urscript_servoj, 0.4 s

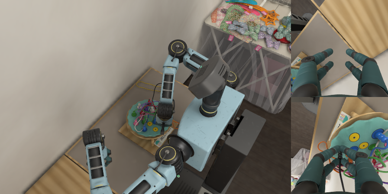R joints 98 9 -110 128 -94 90 -90, 269 -49 160, 15 -29 -95, 88 47 0, 0, tips 19 -4 132, 19 7 132, -19 10 131, -19 -7 131. L joints 76 88 -74 128 -89 92 87, 362 338 230, 0 0 -100, 68 73 0, 30, tips 18 23 131, 19 -23 131, -19 -23 131, -19 23 131. Torso joints 753. Base. Camera -99 628 1360, 36 -50 -79, -81 -59 0
servoj([1.7184, 0.1592, -1.9116, 2.2320, -1.6484, 1.5634, -1.5667]) # right
rq_move(255) # right
set_thumb([0.019, -0.004, 0.132]) # right
set_index([0.019, 0.007, 0.132]) # right
set_middle([-0.019, 0.010, 0.131]) # right
set_ring([-0.019, -0.007, 0.131]) # right
servoj([1.3314, 1.5310, -1.2911, 2.2272, -1.5545, 1.6083, 1.5165]) # left
rq_move(187) # left
set_thumb([0.018, 0.023, 0.131]) # left
set_index([0.019, -0.023, 0.131]) # left
set_middle([-0.019, -0.023, 0.131]) # left
set_ring([-0.019, 0.023, 0.131]) # left
set_torso([0.753])
set_base([0.000, 0.000, 0.0000])

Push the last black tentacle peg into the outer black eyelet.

servoj([1.7098, 0.2726, -1.8892, 2.2821, -1.6665, 1.4820, -1.6251]) # right
rq_move(254) # right
set_thumb([0.019, 0.003, 0.128]) # right
set_index([0.019, -0.005, 0.127]) # right
set_middle([-0.019, 0.000, 0.127]) # right
set_ring([-0.019, 0.002, 0.127]) # right
servoj([1.3312, 1.5326, -1.2914, 2.2260, -1.5547, 1.6076, 1.5137]) # left
set_base([0.000, 0.000, 0.0002])
